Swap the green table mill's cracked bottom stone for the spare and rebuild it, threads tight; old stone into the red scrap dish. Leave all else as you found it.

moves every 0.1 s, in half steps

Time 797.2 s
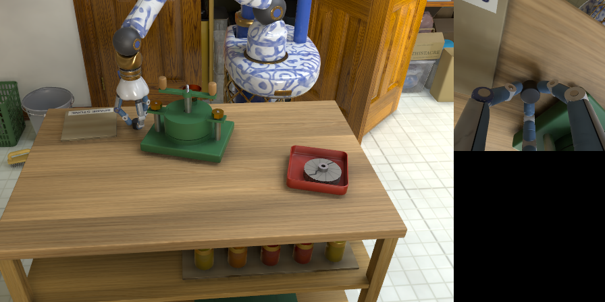C536 R441690539501600500600499498026t500480646i518511646m481510646e480589599

R500498500500502500500t500520490i476486486m524487486
Rt500518491
Rm522488487
hold
hold
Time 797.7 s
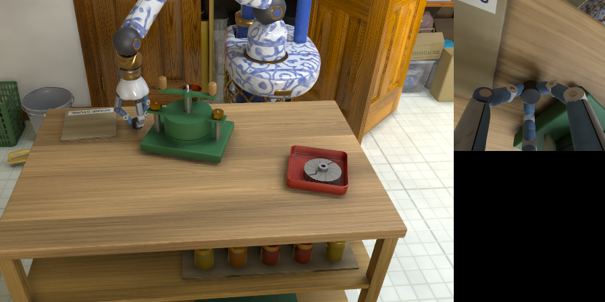C536 R441690539501600500600499497022t500482645i517510645m483509645e480589599

R501488501
R501470501
R501438501500492500500
R501408499500484500500
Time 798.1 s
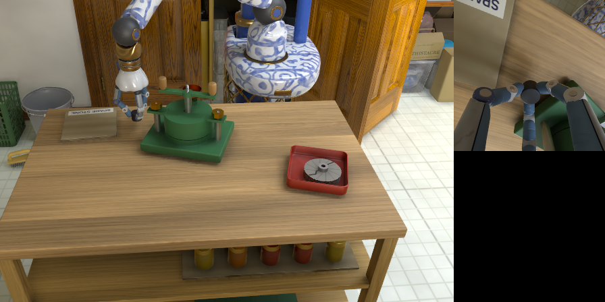C536 R441681539501600500600499501022t500482645i517510645m483509645e482586601

R509382495500474500500
R515372492500466500500
R523370490501464499500
R533372486501464499500
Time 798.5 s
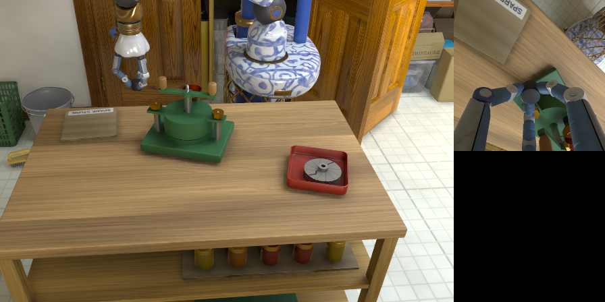C536 R444654537501600500597499525022t500482645i517510645m483509645e488577604

R551380478501462499500
R566390472501462499500
R587414461501464499500e533476494
R603442452499464499500
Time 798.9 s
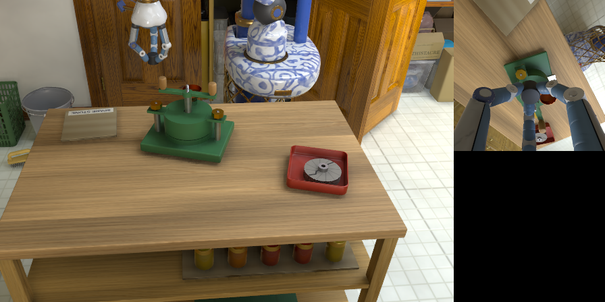C536 R460633531501600500586500550022t500482645i517510645m483509645e496570604

R607480451499466499500
R603512455501470499500m522489487
R575528467501480499500
R542530481
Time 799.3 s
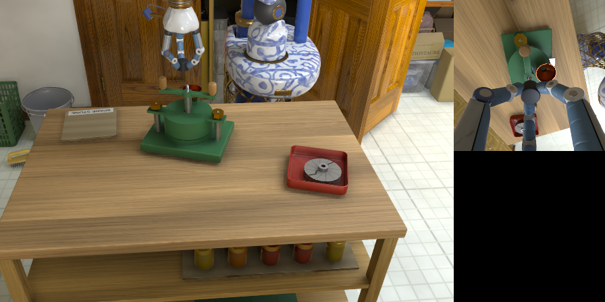C536 R479635523501600501576499566022t500482645i517510645m483509645e502567601

R516520494
hold
hold
hold
R500514500
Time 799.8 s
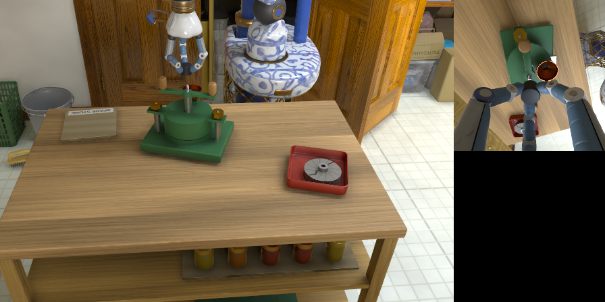C536 R480637522501600500576499565022t500482645i517510645m483509645e502568601

R503528500
R501536499
R500536500
R500528500
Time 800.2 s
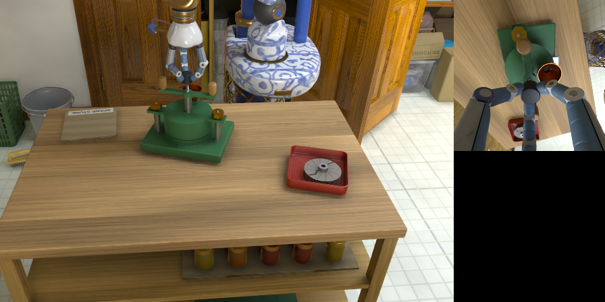C536 R481644522501600500576499565022t500482645i517510645m483509645e501568600

R500518500
hold
Rt500517492m523490488
hold
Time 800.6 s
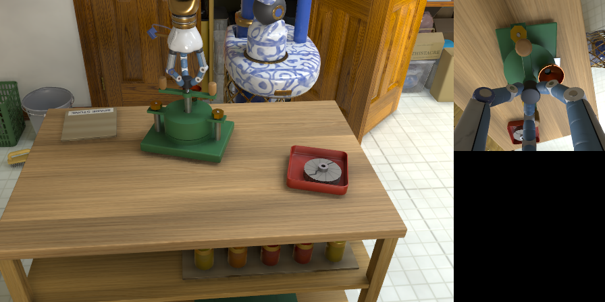C536 R481646522501600500576499565022t500482645i517510645m483510645e500569600

hold
R501502501
R501508501
R500510500
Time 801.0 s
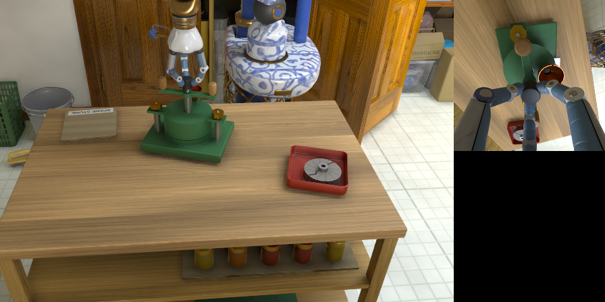C536 R481647522501600500576499565022t500483646i518510646m483510646e500569600

R500512500
R500512500
R500510500
R500498500
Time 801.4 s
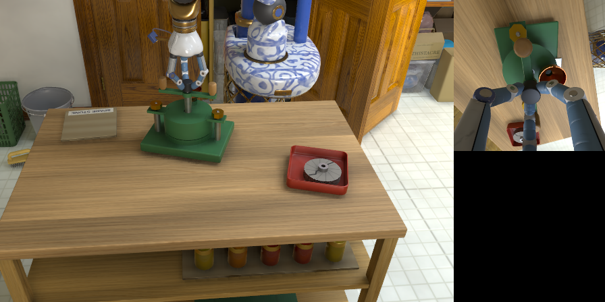C536 R481649522501600500576499565022t500483646i518510645m484510646e500569600

hold
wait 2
Ri476487486m522489487
hold
R500500500500502500500
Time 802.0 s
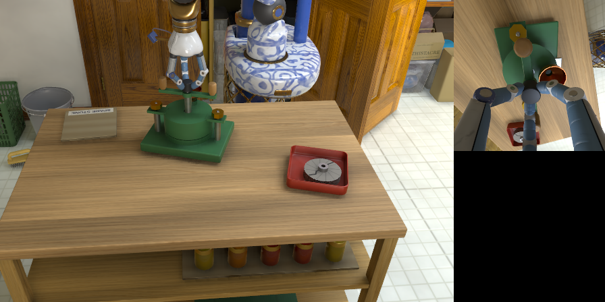C536 R481649522501600500576499565022t500483646i518510646m484510646e500569600

R500500503500530500500
R500500503500564500500
R500500503500592500500
R501500504500610500500
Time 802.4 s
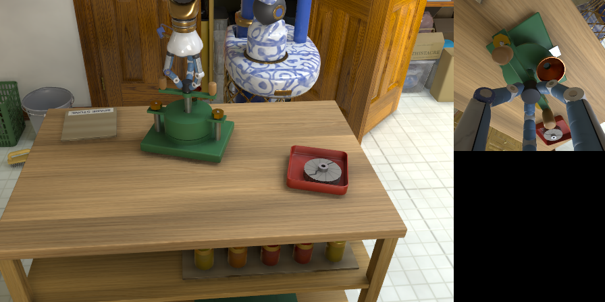C536 R481649522502600500598499519022t500483646i518510646m483510646e503568599

R501500504501620501500
R503500503501618501500
R503500503500620500500
R506500503500620500500
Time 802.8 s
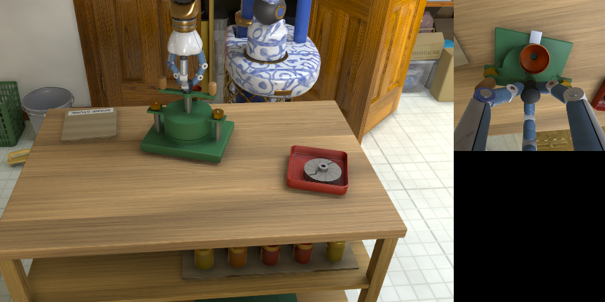C536 R481649523501600500577499437022t500483646i517510646m483510646e508566597

R506500503500618500500
R506498500500618500500
R506498500501618499500
R506500500501620499500
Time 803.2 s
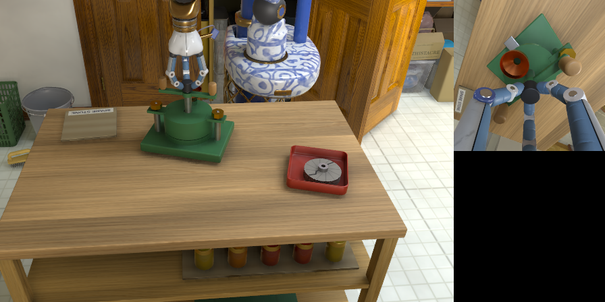C536 R481649523501600500501500400022t500483646i517510646m483510646e513565595

R507500499500620500500e513498494
R506498497500618500500
R506498497500618500500
R504500496500620500500
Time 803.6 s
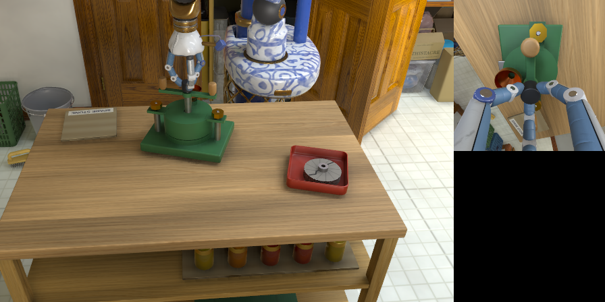C536 R481649523501600500424501435022t500483646i517511646m483510646e516564594

R504500496500620500500
R503498494500620500500
R503498494500618500500
R502500496500618500500
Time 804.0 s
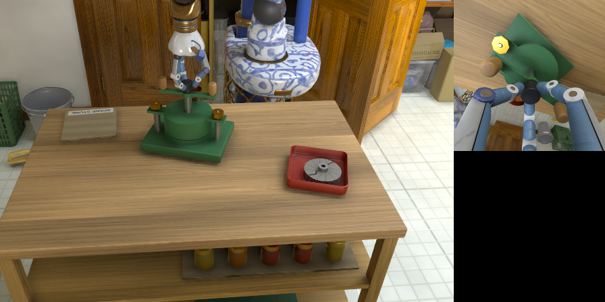C536 R481649523501600500402501518022t500483646i517511646m483510646e520565591

R502500496500620500500
R499498496500618500500
R499498496500618500500
R500500497500618500500t501513494i481489489m519491490
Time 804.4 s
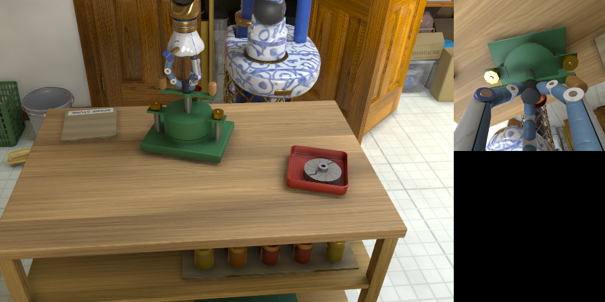C536 R481649522501600500450501587022t500483646i517511646m483510646e524565589

R499500499501598501500t500505498i492496497m508496497
R499500499501576501500t500499500i499500500m499500500
R499500499500544500500t500499500i501501500
R500500500t500498500m499501500
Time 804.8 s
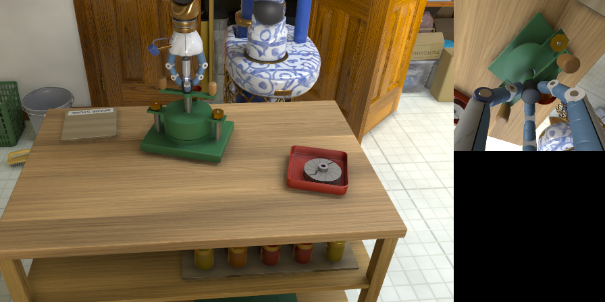C536 R481649522501600500495500600026t500481646i519512646m481511646e526565587

Rt500498500i501501500m498501500
Rt500494500i504502500m496502500
Rt500492500i507503500m494503500
Ri506502500
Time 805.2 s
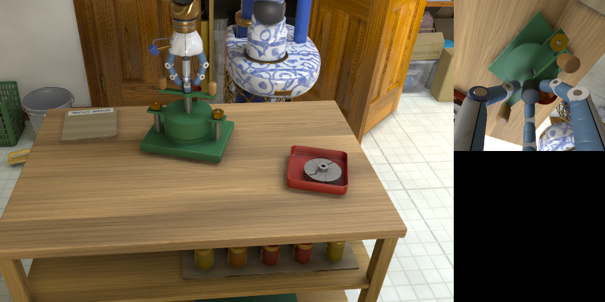C536 R481649522501600500495500600037t500474646i524514646m477514646e526565587

R500500500500476500500t500496500i502501500m497501500
R500500500500442500500e485496511
R500498500500412500500
R499498501500392500500
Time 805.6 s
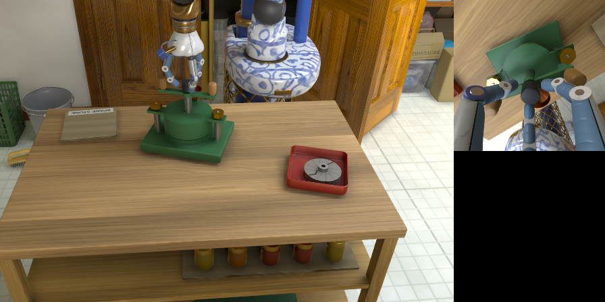C536 R481649522501600500449500586041t500472646i525515646m475514646e524565588

R500500500499384501500
R500500500497382500500
R500498500499380499500
R500498500500380500500
